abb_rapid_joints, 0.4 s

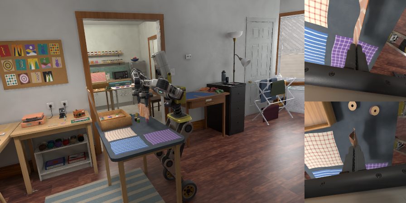R joints 135 29 -112 121 -54 75 -17, 316 -79 1035, 0 0 -100, -100 -9 0, 2. L joints 120 37 -94 126 117 -88 2, 300 100 1034, 0 0 -100, -100 -9 0, 2. Torso joints 369. Base. Camera 817 1611 1416, -35 -91 -21, -93 37 -7
T_ROB_R: MoveAbsJ [135.0,29.5,-111.7,120.6,-54.5,74.8,-16.6], vmax, fine, tool0;
T_ROB_R: g_MoveTo 1.9;
T_ROB_L: MoveAbsJ [119.6,37.5,-94.2,125.6,117.3,-87.7,1.9], vmax, fine, tool0;
T_ROB_L: g_MoveTo 2.0;
Set_torso [368.7];
Set_base [0.0,0.0,0.0];

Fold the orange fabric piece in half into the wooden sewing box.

T_ROB_R: MoveAbsJ [134.7,29.8,-111.7,120.2,-54.8,75.1,-17.6], vmax, fine, tool0;
T_ROB_R: g_MoveTo 0.0;
T_ROB_L: MoveAbsJ [119.5,37.0,-94.4,125.0,117.4,-87.8,2.2], vmax, fine, tool0;
T_ROB_L: g_MoveTo 0.0;
Set_base [0.2,0.0,0.0];
